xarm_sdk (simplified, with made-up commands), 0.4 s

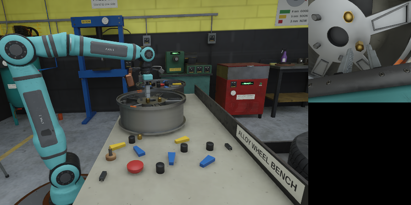R 451 -266 188, 0 0 -100, -73 -68 0, 32. Base. Camera -382 -809 435, 82 49 -28, 51 -86 -3
arm.set_servo_cartesian([450.7, -266.5, 187.7, 179.9, -0.2, -47.3])
arm.set_gripper_position(246)
base.move(0.0, 0.0, 0.0)

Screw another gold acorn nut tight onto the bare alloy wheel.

arm.set_servo_cartesian([450.6, -266.3, 167.4, 179.8, -0.1, -49.8])
